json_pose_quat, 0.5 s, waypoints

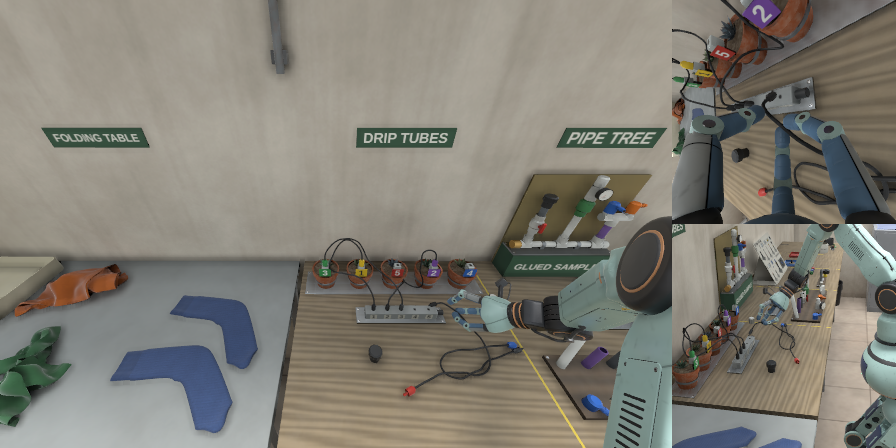R 507 -150 919, 53 51 -68, -50 -46 -74, 18, tips 0 -34 147, 9 3 146, -9 3 146. Base. Camera 60 210 1550, 82 0 -58, 0 -100 0
{"arm": {"position": [0.507, -0.150, 0.919], "rotation": [0.370, -0.839, 0.365, -0.158], "gripper": 0.018, "thumb": [0.000, -0.034, 0.147], "index": [0.009, 0.003, 0.146], "middle": [-0.009, 0.003, 0.146]}, "base": [0.000, 0.000, 0.000]}

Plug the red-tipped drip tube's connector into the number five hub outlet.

{"arm": {"position": [0.488, -0.135, 0.915], "rotation": [0.394, -0.890, 0.210, -0.089], "gripper": 0.004, "index": [0.003, 0.002, 0.143], "middle": [-0.002, 0.001, 0.143]}}
